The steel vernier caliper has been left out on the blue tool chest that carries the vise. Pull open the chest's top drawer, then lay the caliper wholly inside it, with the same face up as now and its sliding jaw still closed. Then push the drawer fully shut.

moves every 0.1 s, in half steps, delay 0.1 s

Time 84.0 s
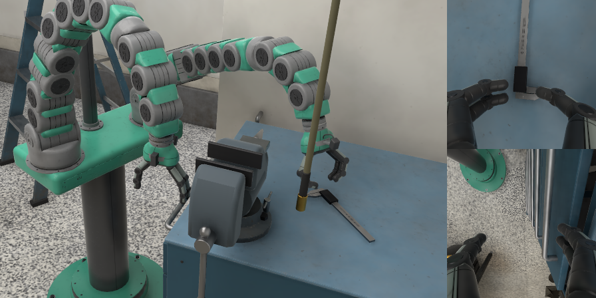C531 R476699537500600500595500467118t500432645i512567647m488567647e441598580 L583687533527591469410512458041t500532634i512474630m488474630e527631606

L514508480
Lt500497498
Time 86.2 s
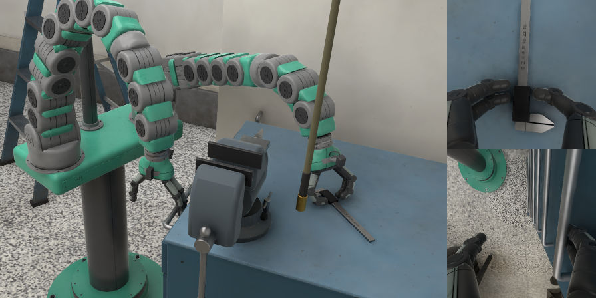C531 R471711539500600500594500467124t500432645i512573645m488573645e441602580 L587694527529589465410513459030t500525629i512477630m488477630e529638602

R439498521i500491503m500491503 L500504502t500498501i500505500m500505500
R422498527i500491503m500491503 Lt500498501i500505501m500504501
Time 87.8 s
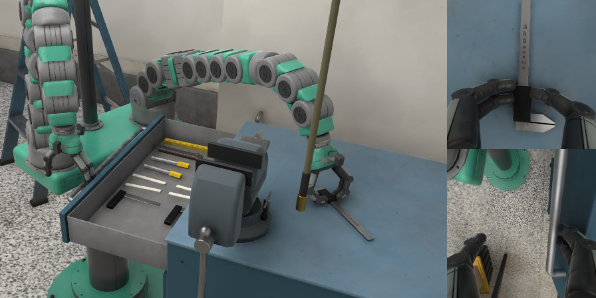C531 R409707560500600500595500467116t500432645i512565647m488565648e395591602 L585694530530589466411513457021t500521629i512484631m488483630e527633604

R502450498m500501499 L462498546500492500500
R500468498i500502499m500502499 L460498552500492500500
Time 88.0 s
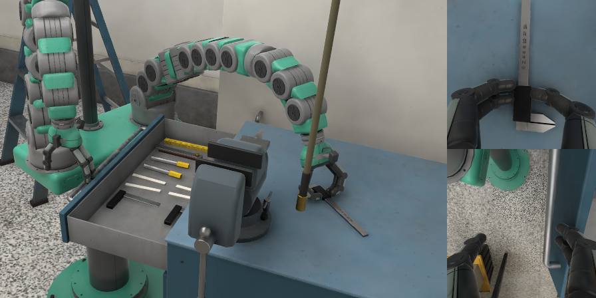C531 R410701560500600500595500467116t500432645i512564647m488565648e394589605 L581694534531589466412513455021t500521629i512484631m488483630e522626608

L460498552500492500500t500492496i500508495m500505498
R502500502i500502499 L458498551502492500500t500493497i500507496
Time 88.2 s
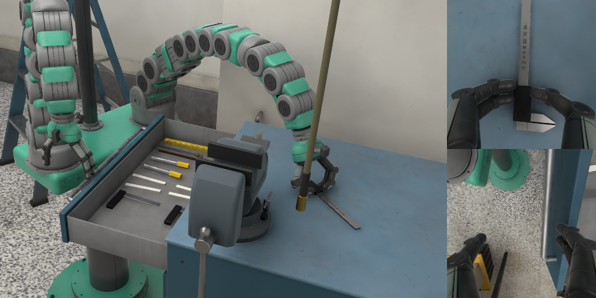C531 R410700560500600500595500467117t500432645i512566647m488566647e394589606 L577694540532589467413514452021t500521629i512484631m488483630e517620613

L458498551502492500500i500508495
R500500500i500501500 L460498552502494502500t500492496
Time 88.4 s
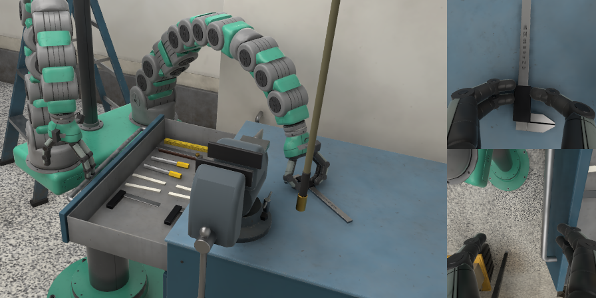C531 R410700560500600500595500467117t500432645i512566646m488567647e394589606 L572694546533589468415514450021t500521629i512484631m488483630e512615617

L460498552502494502500
L458500551502494500500
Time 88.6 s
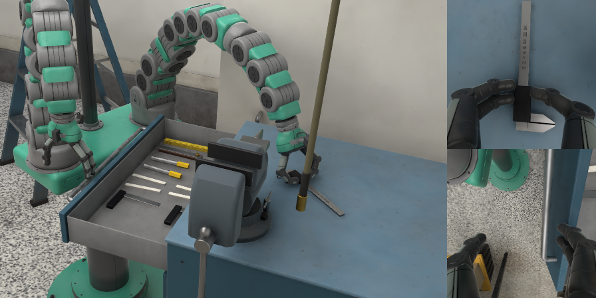C531 R410700560500600500595500467118t500432645i512567646m488567647e394589605 L568694552534589469416514448021t500521629i512484631m488483630e508611621

L458496550500496500500
L458500551502496502500
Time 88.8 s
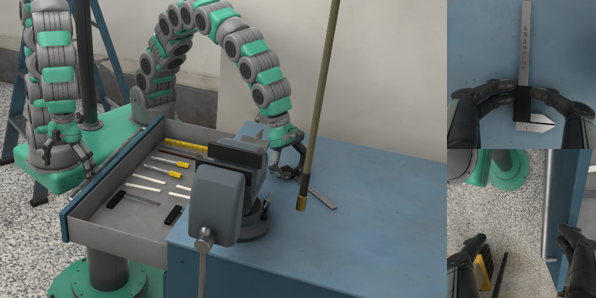C531 R410700560500600500595500467118t500432645i512567646m488567647e394589605 L563694557535588469417514446021t500521629i512484631m488483630e503608625

L458498551502496502500
L460500550502496500500
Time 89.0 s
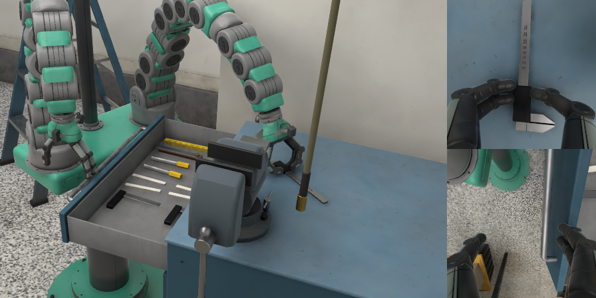C531 R410700560500600500595500467118t500432645i512567646m488567647e394589605 L558694563535589469418514445021t500521629i512484631m488483630e498605629

L460500550502496502500
L460498550502496502500
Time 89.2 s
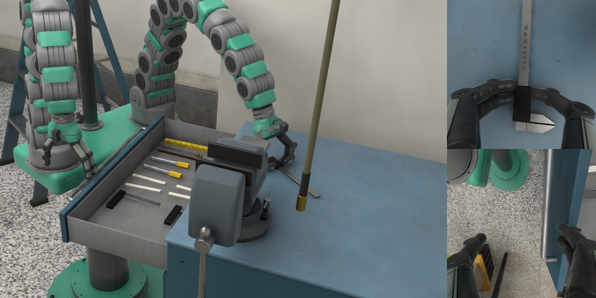C531 R410700560500600500595500467118t500432645i512567646m488567647e394589605 L554694568535589470418513444021t500521629i512484631m488483630e494602632

L462500546
L472498535502498500500
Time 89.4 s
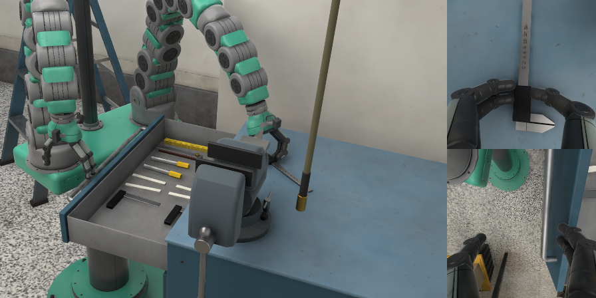C531 R410700560500600500595500467118t500432645i512567646m488567647e394589605 L550694574536589470419513443021t500521629i512484631m488483630e490600636

L479500524
L488502513502498502500
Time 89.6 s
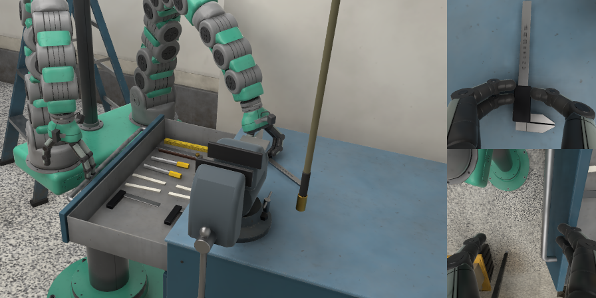C531 R410700560500600500595500467118t500432645i512567646m488567647e394589605 L548694576536589471419514443021t500521629i512484631m488483630e488599637

hold
hold
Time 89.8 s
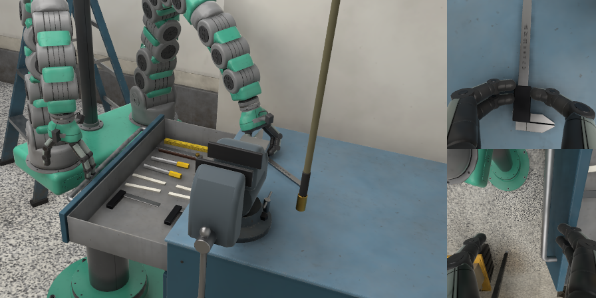C531 R410700560500600500595500467118t500432645i512567646m488567647e394589606 L547694577535589471420513442021t500521629i512484631m488483630e487599638

R510484503500498500500t500504500i500497500m500498500 Lt500494498i500507497m500504499
R523468507500494500500t500509500i500491500m500492500 Lt500498499i500502499m500501500
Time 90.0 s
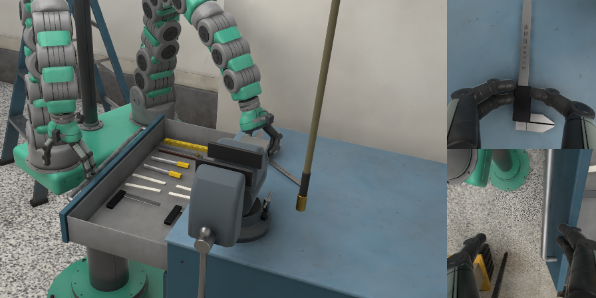C531 R410699560500600500595500467118t500432645i512567646m488567647e394589606 L547694577535589471420513442021t500521629i512484631m488483630e487599638

R549460514500488500500t500512500i500488500m500489500 Lt500501500i500499500m500499500
R575458517500484500500t500510500i500488500m500489500 Li500498500m500499500
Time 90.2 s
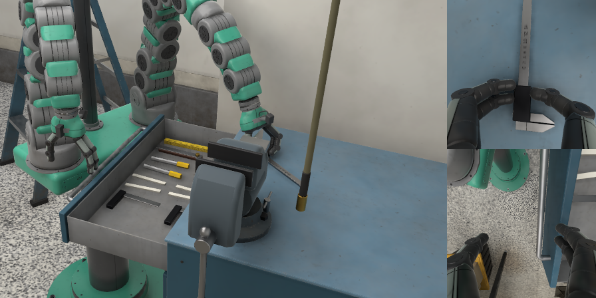C531 R415694562500600500596500472103t500440645i512559647m488560647e396587609 L547694577535589472420513442022t500522629i512484631m488482631e487599638

R596468519500480500500t500507500i500488500m500489500 Lt500502500i500497500m500498500
R610482523502478500500t500504500i500488500m500489500 Lt500503500i500497500m500498500
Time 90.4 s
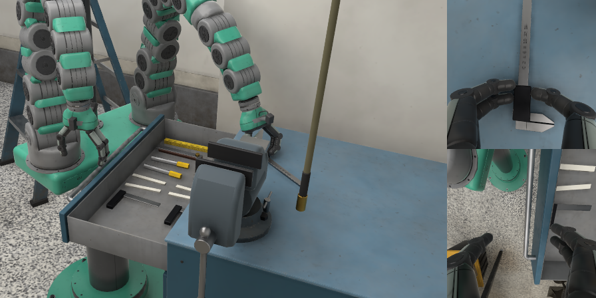C531 R425690564500600500598500479091t500445645i512553647m488554647e400586611 L547694577535589472420513442024t500523629i512482631m488481631e487599638

R616486524500476498500t500505500i500488495m500489497 Lt500506501i500493500m500494500
R616488524500478498500t500506500i500488490m500489493e566502502 L500498502t500508501i500490500m500491500
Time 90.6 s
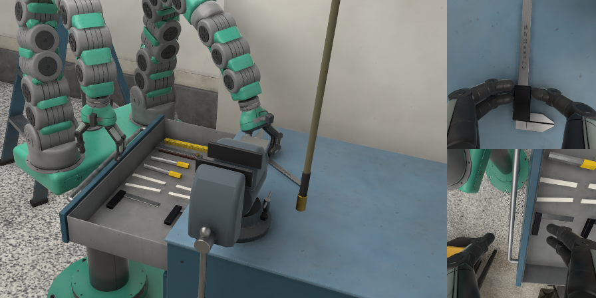C531 R438689567499600500599501488081t500447645i512545646m488547646e407585611 L547694577535589472420514442029t500525630i512480631m488479631e487599638

R616488525500478498500t500508500i500487485m500487487e570504502 L498482504t500505500
R618488526500476498500t500509496i500489488m500488486e571504496 L495464511502500502500
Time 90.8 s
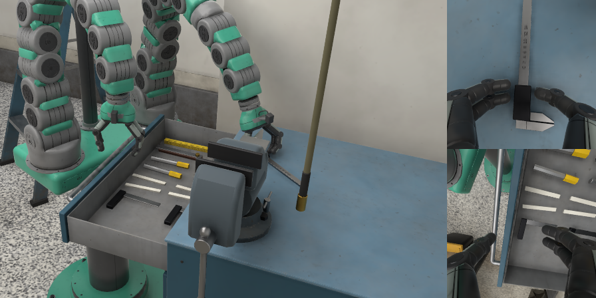C531 R447687569499600499600501493072t500450645i512538640m488540642e411585611 L547693577535589472420514442037t500529630i512475631m488475631e487599638

R616488524500476498500t500509493i500489494m500489491e569506494 L487452539505496509500
R618488524500478496500t500509490i500491498m500490496e571506492 L478448570508492515500
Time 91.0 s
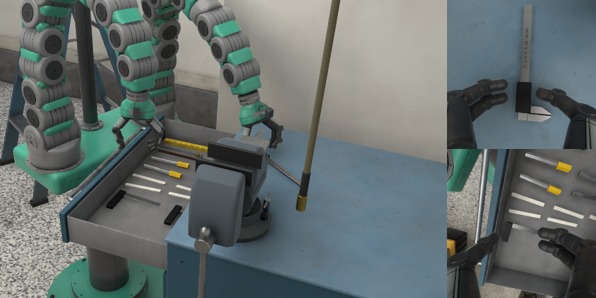C531 R463685572499600499600501505055t500458642i512529631m488531632e423586611 L545687581534590473420513441041t500530630i512472631m488472631e485595642

R618490524502478498500t500511487i500494499m500492499e574510490 L470448589512490519500
R618488522500478498500t500510490i500496499 L467450595516488522500
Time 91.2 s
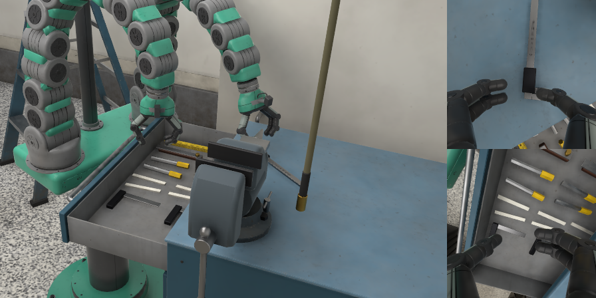C531 R476684575499600500599501513043t500464635i512525631m488525631e431587611 L542682590529593477421510439042t500530630i512471631m488471631e484590649

R619494516500478496500t500508495i500498500 L467448597516488522500
R619496512500476496500t500506498 L466448599515488524500
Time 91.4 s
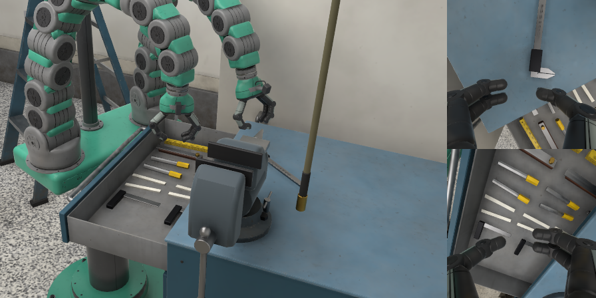C531 R488683577499600500598501521036t500470630i512523630m488523631e440589610 L538676601523596483424507436042t500530630i512471631m488471631e482586656

R620500504500476498500t500506500 L468448599515488524500
R621504498500478496500t500498501i500499499m500499499 L469448597515488524500
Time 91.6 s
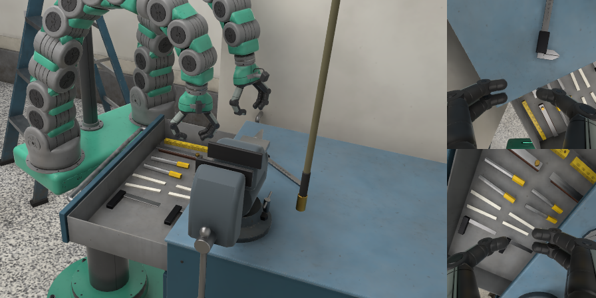C531 R498682578499600500596502528033t500473629i512523631m488523631e445590608 L535672609517598487425505434042t500530630i512471631m488471631e482584660

R620508492500478496500t500503500i500499500 L469450593516488522500
R616512487500478498500i500499500 L472456585516490522500
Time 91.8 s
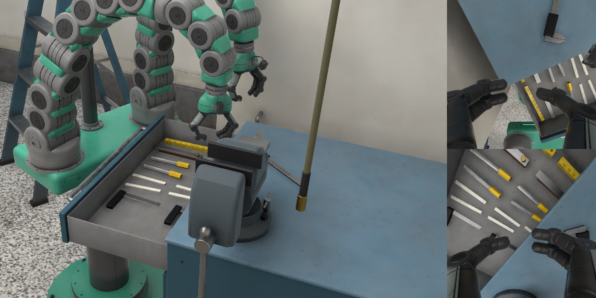C531 R514683578499600500592501538032t500473630i512522630m488522630e460596603 L530665622509599493429502430042t500530630i512471631m488471631e480579669

R609516482500480496500i500500501 L479468564512492518500
R601518477500482496500m500500501 L487480541509494511500
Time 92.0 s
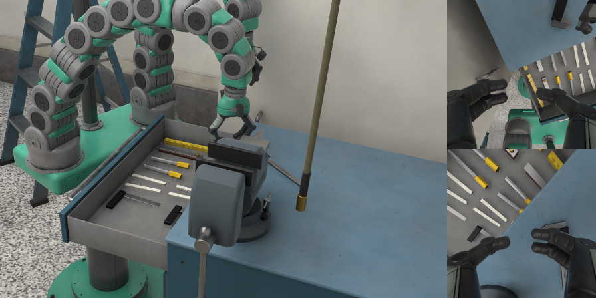C531 R526684577498600500589501545029t500476629i512522631m488522630e469602598 L528661629503600497431500428042t500530630i512471631m488471631e480577673

R594516475500484496500i500501500 L493490521505498507500
R587518476500484498500 L497496510
